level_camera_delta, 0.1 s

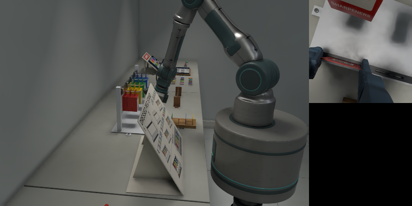R -6 565 1340, -29 96 4, 12 -1 99, 69. Base. Camera 611, 0 34 94, 100 -1 0

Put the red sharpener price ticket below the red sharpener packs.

R500506500500500500495 B500500500
